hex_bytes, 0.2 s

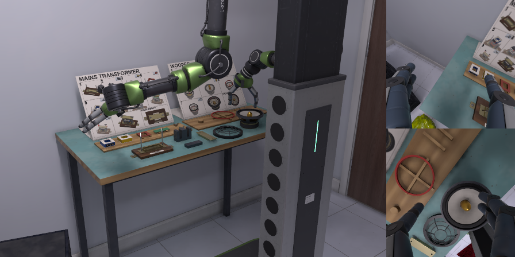R 234 551 1816, 2 99 16, 97 1 -23, 104, tips 0 -61 146, 12 60 147, -12 60 147. L -348 468 1353, -63 61 47, 53 -10 84, 126, tips 0 75 145, 12 -74 147, -12 -74 147. Base. Camera 659, 0 35 94, 100 1 0

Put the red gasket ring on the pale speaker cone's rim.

85678A80D86F8976592B9800800800800800800800800800800800800800800800000800800800800800800800800800800800800
